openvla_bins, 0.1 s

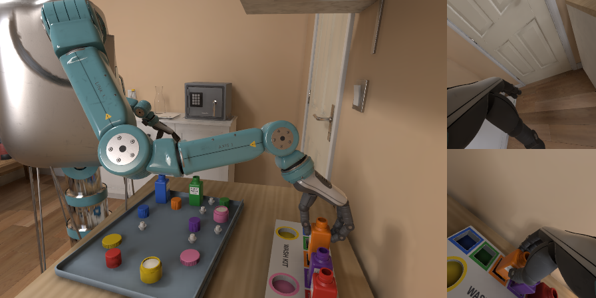R 204 172 551, -2 96 28, 97 9 -24, 33, tips 15 22 124, 21 69 125, 4 70 125. L -284 -7 1326, -2 96 28, -93 9 -37, 96, tips 15 12 123, 21 -106 124, 4 -106 125. Base. Camera 419, 2 -96 -28

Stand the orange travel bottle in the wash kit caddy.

128 129 129 128 128 128 47 128 128 128 128 128 128 128 128 128 128 128 128 128 128 128 255 128 128 128 128 128 128 128 128 128 128 128 128
